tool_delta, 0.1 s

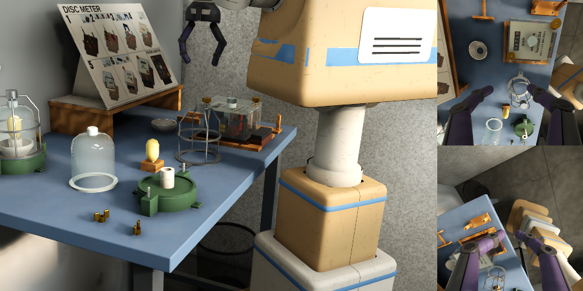R 306 183 1373, 0 100 0, 68 0 -73, 15, tips 0 -16 146, 0 15 147. L -37 178 1274, 0 100 1, 96 0 -28, 59, tips 0 38 146, 0 -38 146. Base. Camera 413, 2 31 95, 100 -5 0

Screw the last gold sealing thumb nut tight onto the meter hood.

R500499500500500500499t500499500i500500500 L493499495500499497501t500500500i500500500 B500500500
